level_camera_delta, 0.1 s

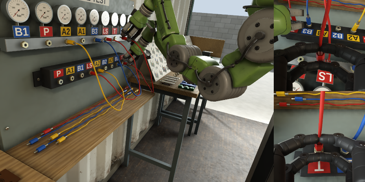R -36 240 1056, -51 83 22, -40 -1 -92, 0, tips 19 -7 130, 18 7 130, -18 5 131, -18 -5 131. L -40 88 922, -47 81 36, -43 15 -89, 0, tips 19 9 131, 18 -7 131, -18 -6 131, -18 5 131. Base. Camera 452, 4 36 93, 100 -10 0

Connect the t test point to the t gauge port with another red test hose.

R494501504500503499500t500519486i500472477m500473476r500527476 L499500500500500500500t500494496i500510493m500512493r500488493 B500500500
